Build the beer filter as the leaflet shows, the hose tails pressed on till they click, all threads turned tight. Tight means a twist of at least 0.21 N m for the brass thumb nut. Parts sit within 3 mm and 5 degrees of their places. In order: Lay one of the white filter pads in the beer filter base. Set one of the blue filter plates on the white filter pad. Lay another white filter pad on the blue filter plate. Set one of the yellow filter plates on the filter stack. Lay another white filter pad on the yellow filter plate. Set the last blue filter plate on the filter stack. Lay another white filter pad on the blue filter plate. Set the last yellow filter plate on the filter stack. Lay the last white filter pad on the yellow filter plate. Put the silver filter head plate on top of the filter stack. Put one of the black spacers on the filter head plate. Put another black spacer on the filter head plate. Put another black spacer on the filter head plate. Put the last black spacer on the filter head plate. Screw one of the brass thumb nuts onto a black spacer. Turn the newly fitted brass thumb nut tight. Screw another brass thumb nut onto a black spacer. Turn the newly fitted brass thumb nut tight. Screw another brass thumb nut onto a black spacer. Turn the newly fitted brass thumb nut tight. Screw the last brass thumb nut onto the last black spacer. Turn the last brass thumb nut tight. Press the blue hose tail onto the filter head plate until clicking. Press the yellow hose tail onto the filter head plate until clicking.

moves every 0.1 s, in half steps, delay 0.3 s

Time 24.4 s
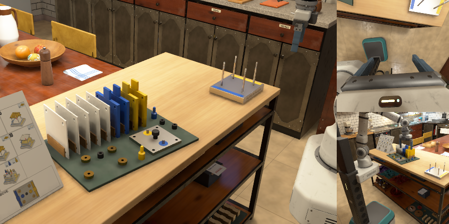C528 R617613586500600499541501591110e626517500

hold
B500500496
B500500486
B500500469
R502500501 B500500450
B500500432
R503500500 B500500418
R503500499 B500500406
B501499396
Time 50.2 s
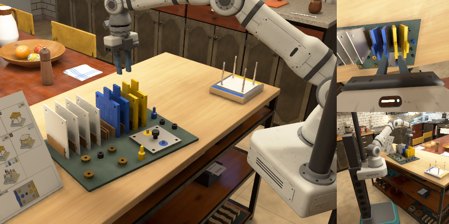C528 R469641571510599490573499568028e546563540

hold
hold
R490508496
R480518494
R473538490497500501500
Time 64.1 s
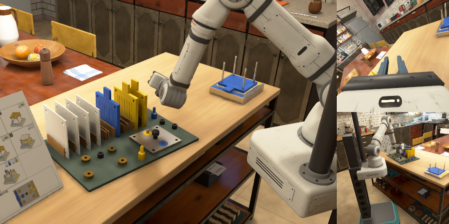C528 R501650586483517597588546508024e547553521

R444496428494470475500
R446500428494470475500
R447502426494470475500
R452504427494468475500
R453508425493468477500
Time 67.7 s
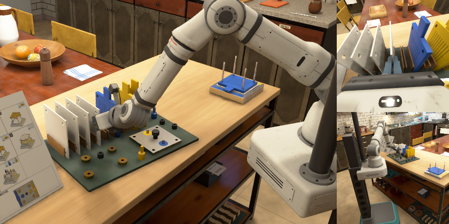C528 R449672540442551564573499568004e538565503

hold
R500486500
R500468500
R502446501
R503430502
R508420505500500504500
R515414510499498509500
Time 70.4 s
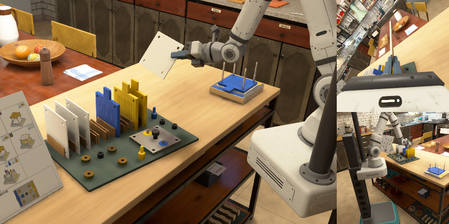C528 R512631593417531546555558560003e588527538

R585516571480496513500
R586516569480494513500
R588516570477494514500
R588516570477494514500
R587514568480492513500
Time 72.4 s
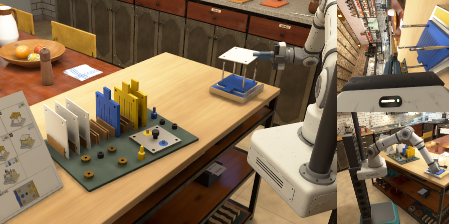C528 R599652658401509513510600501003e644571593

hold
hold
R498500499
R498502499501500503500
R496504500
R496508500501500503500
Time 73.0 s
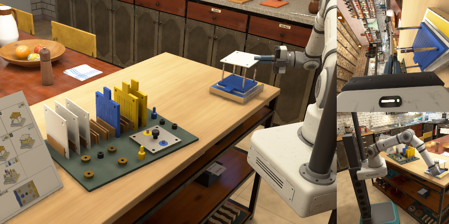C528 R600655659401510513510600500003e645576595

R496508500501500503500
R498510499
R500510500
R500510500
R500508500
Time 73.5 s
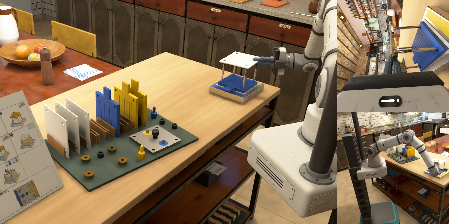C528 R599657659401507513508600501003e645578596

R500508500
R500506500
hold
hold
hold
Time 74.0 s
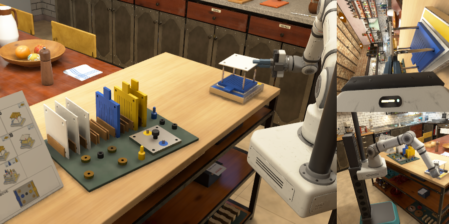C528 R599660659401507513508600501003e645580596

R498512499
R498526499
R498550499
R500566500
R500572500
R500564500
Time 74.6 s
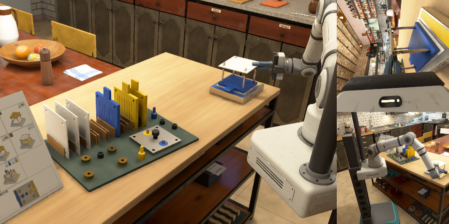C528 R599663659401507513508600501003e645582597

R500548500
R500534500
R500518500
hold
R500500500
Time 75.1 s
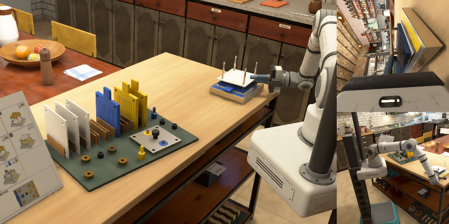C528 R599679659401507512507600501003e646595601

hold
hold
R500500500500500500510
R500500500500500500506
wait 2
R508500498
R524498496
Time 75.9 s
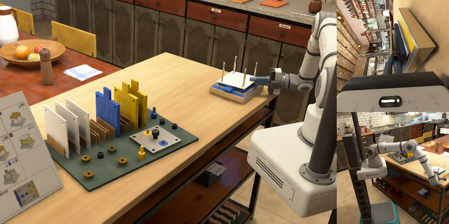C528 R599680659401507512508600501009e646597601

R544496495
R564494493
R560486491503500499520
R539474491508500495500
R496456491517498492500
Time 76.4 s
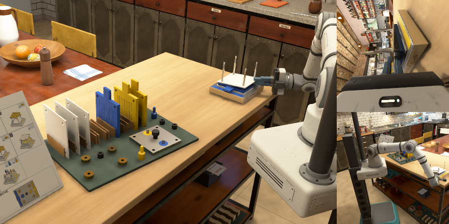C528 R605680658401507513508600501008e649597600

R458438492525498487500
R427430492530498486500
R412432489532500483500
R404438484531502482500
R401442480530502479500
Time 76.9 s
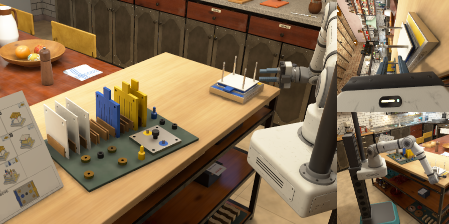C528 R606670656402512513514598514028e651588598

R401448473530504479500
R403456466529504481500
R403464455527506479500
R404474446526508478500
R407482438525508480500
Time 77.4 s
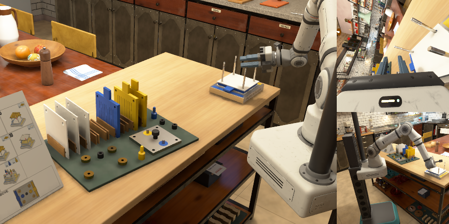C528 R582655651405524520531587539028e635564590

R408488436525508480500
R409492435525508480500
R409492430525510480500
R411494427523510482500
R414494426523508479500
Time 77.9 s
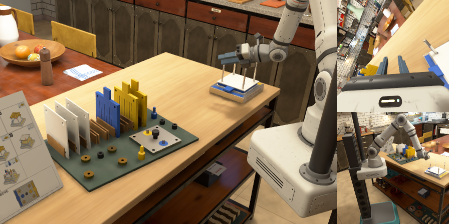C528 R558650637412535533548569554028e617547578

R418494424523508479500
R420494421523508479500
R423496416520506480500
R426498415518504479500
R428498412518504479500
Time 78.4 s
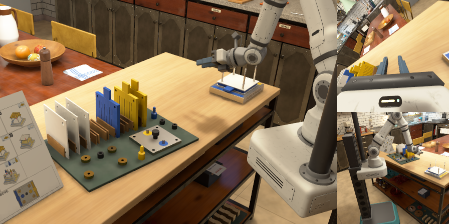C528 R536649619423542547563547562028e599537563

R430502408518504479500
R434504406518502479500
R437506405517500477500
R441508406515498476500
R443510407516498479500
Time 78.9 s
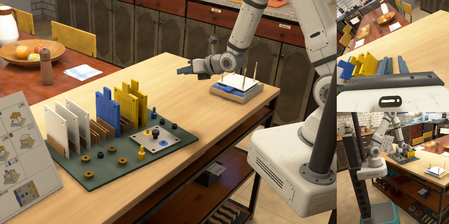C528 R518649596433547558572523565028e582533544

R455510422512500484500
R470508443508500488500
R483504468504500493500
hold
hold
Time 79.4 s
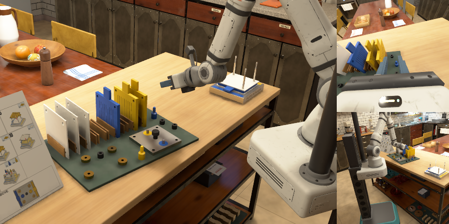C528 R505651576441550563574503568028e570533527

hold
hold
hold
R486498503
R470496507
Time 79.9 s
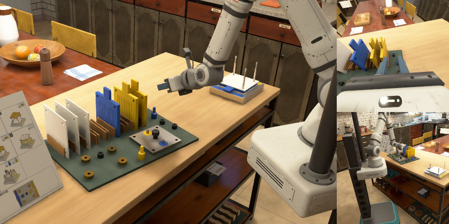C528 R503651572442550564574499568028e568534523

R439496513500498500500
R417496518
R414500523
R425506525
R442514532
R457522534
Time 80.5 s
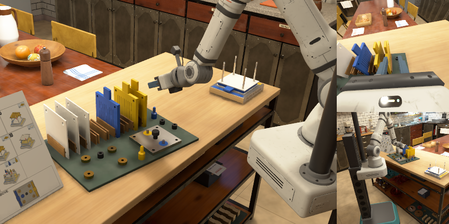C528 R492651574442550564573499568028e565536524

R469524530
R478518524
R489508514
R497504505
hold
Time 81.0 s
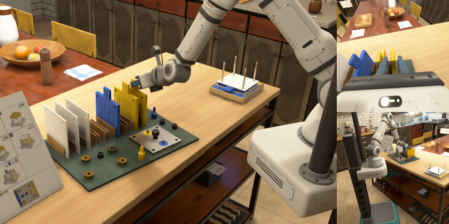C528 R478655582442551564573499568028e557544528

R500498500500500500472
R500498500
hold
hold
hold
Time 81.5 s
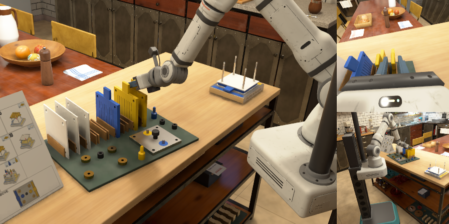C528 R477656583442550564573499568028e556546530

hold
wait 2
R500484500
R500468500
R500444500
R503430499499500502500
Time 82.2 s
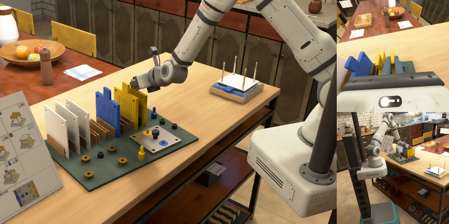C528 R477656583442551564573499568010e556546530

R509422508498500506500
R519428522496500510500
R539444546493502515500
R556458572490506520500
R572476584488508523500
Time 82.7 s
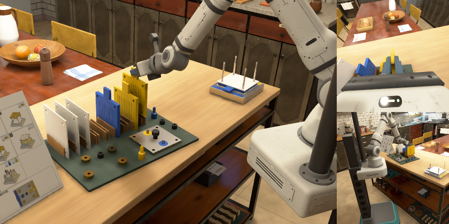C528 R477643584441550563573501568010e564538527

R574488588485508524500
R577498584486508522500
R579500584484508521500
R580502582484506521500
R582504580483502523500
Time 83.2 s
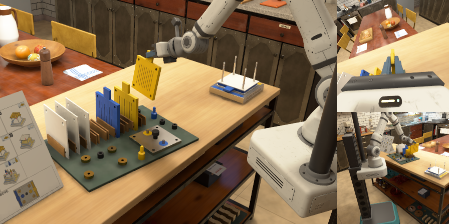C528 R491634601436546561574519564010e577532535

R580508579482500521500
R581508578482498521500
R581508578482496521500
R582510576482494521500
R583510574479492522500
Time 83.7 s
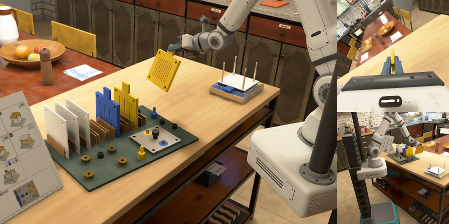C528 R511635621429542557571542557010e587532548

R584510573479490522500
R585510571478490524500
R584512570478488524500
R585512568476488523500
R588510566475488520500
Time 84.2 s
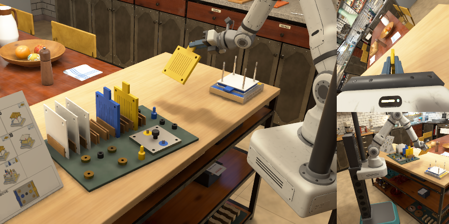C528 R532637640419537545558564551010e600538565

R591510565475490520500
R592510564474490522500
R592512561473490523500
R594510560473490523500
R597512557474492522500
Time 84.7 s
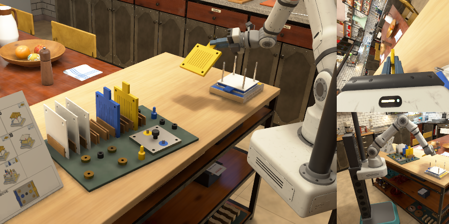C528 R554640657409528530539583540010e615551581

R599514553473494521500
R600518547473496521500
R599524542473498521500
R589536535474500519500
R574544528478500517500
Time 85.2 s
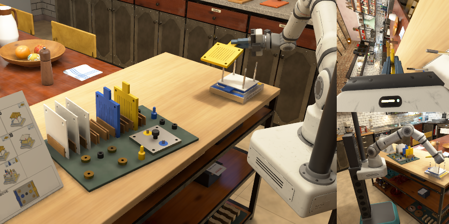C528 R578644672403516516519596521010e631570594

R546544517485500512500
R522536507
R503520502
hold
R500498500
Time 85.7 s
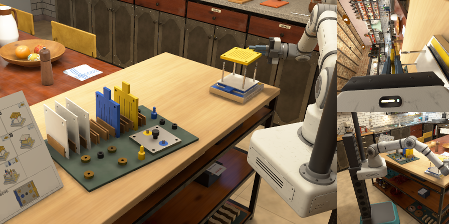C528 R598653680401504513505600502010e643592601

R499498497497500501500
hold
R500498500
hold
R500500500
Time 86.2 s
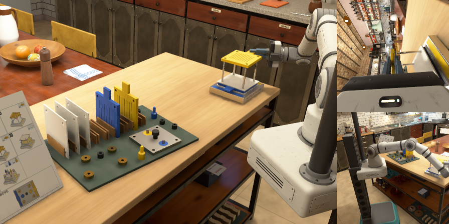C528 R599656681401504513504600501010e643595601

R498504499499500502500
R498508499
R500510500
R500508500
R500508500
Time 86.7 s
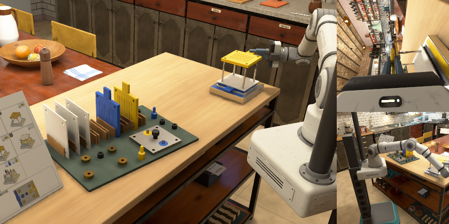C528 R599656681401504513504600500010e643595601

R500508500
R500508500
hold
hold
hold
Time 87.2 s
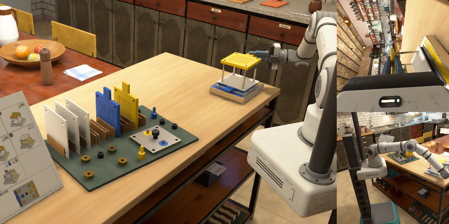C528 R598659681401504513504600500010e643597602

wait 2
R498510499
R498522499
R498544499
R500556500
R500566500498500503500
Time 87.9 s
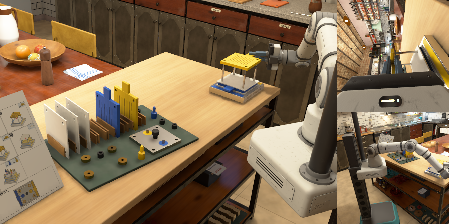C528 R598660681401504513504600500010e643598602

R500560500
R501552498498500503500
R501538498
R501530498
R500522500499500502500
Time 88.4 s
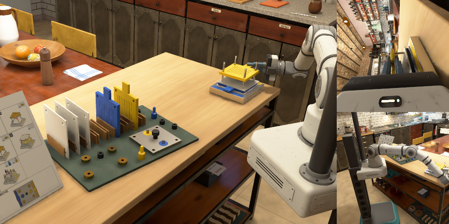C528 R598674681401503512503600500010e643611603

R500514500
hold
hold
hold
R501498498500500500510
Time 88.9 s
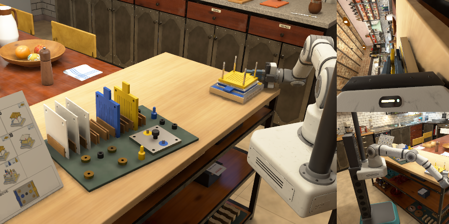C528 R598681681401502512502600499010e643620603

R501498498500500500505
hold
R500500500
R507500500
R523500498
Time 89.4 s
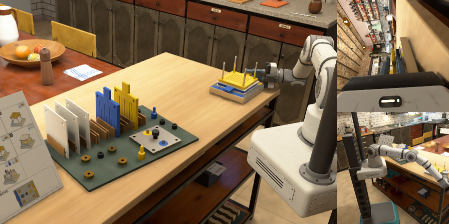C528 R598681680401502512502600499019e643620603

R544498495
R565498491
R559490490502500501509
R533480493506500502500
R495458497512498503500
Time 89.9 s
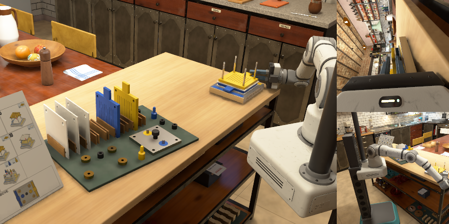C528 R604681680401502513502600499015e646620602

R464436496518496505500
R439418495525494506500
R423412491527496506500
R415416491527498506500
R410420492527500503500
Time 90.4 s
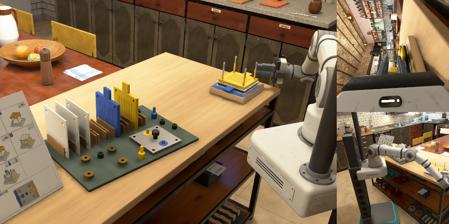C528 R606672679401498511499600509024e649614602

R406428492528502501500
R402432490527504498500
R399442488527504496500
R396446484527506496500
R394456480527510496500
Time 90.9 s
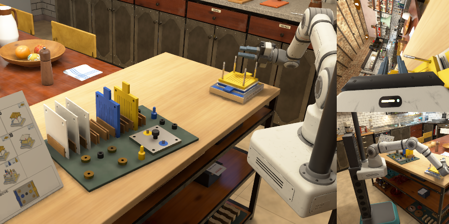C528 R584652677401493510496595532024e636594602

R393464474525512494500
R391474466522514495500
R393484460520516494500
R393492456520520494500
R396496451520520491500
